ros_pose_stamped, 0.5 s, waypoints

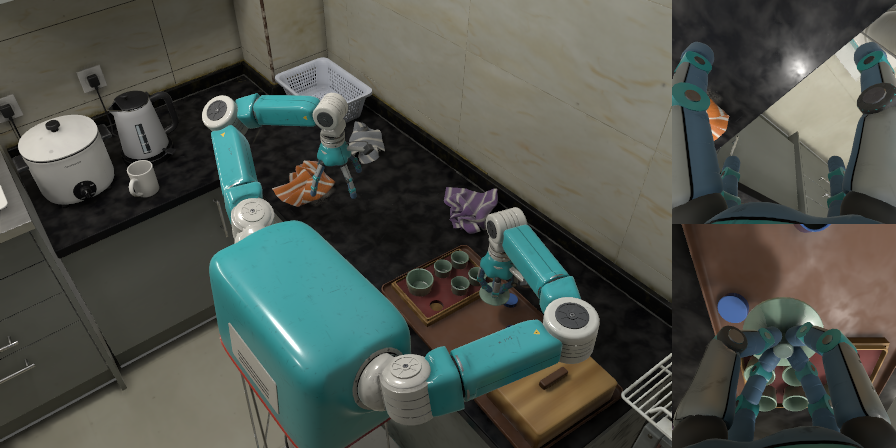R 481 -111 105, 0 0 -100, -64 77 0, 10, tips 0 -12 122, 11 0 123, 0 12 123, -12 0 123. L 339 332 242, 0 1 -100, 0 -100 -1, 126, tips 0 73 123, 73 0 123, 0 -73 123, -73 0 123. Base. Camera -329 -707 1259, 39 61 -69, 81 -59 -7
right_pose: {position: {x: 0.4807, y: -0.1115, z: 0.1047}, orientation: {x: -0.338, y: 0.941, z: 0.002, w: 0.000}}
right_gripper: {position: 0.0105}
right_thumb: {thumb_x: 0.0000, thumb_y: -0.0121, thumb_z: 0.1225}
right_index: {index_x: 0.0114, index_y: 0.0000, index_z: 0.1232}
right_middle: {middle_x: 0.0000, middle_y: 0.0118, middle_z: 0.1230}
right_ring: {ring_x: -0.0124, ring_y: 0.0000, ring_z: 0.1228}
left_pose: {position: {x: 0.3392, y: 0.3315, z: 0.2422}, orientation: {x: -1.000, y: 0.000, z: 0.000, w: 0.003}}
left_gripper: {position: 0.1261}
left_thumb: {thumb_x: 0.0000, thumb_y: 0.0727, thumb_z: 0.1231}
left_index: {index_x: 0.0728, index_y: 0.0000, index_z: 0.1231}
left_middle: {middle_x: 0.0000, middle_y: -0.0728, middle_z: 0.1231}
left_ring: {ring_x: -0.0728, ring_y: 0.0000, ring_z: 0.1231}
base: {forward: 0.0000, left: 0.0000, turn_left: 0.000}

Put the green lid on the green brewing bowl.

right_pose: {position: {x: 0.4105, y: 0.0266, z: 0.1080}, orientation: {x: -0.338, y: 0.941, z: 0.003, w: 0.000}}
right_gripper: {position: 0.0000}
right_thumb: {thumb_x: 0.0000, thumb_y: -0.0020, thumb_z: 0.1173}
right_index: {index_x: -0.0059, index_y: 0.0000, index_z: 0.1130}
right_middle: {middle_x: 0.0000, middle_y: -0.0045, middle_z: 0.1137}
right_ring: {ring_x: 0.0038, ring_y: 0.0000, ring_z: 0.1136}
left_pose: {position: {x: 0.3392, y: 0.3315, z: 0.2421}, orientation: {x: -1.000, y: 0.000, z: 0.000, w: 0.003}}
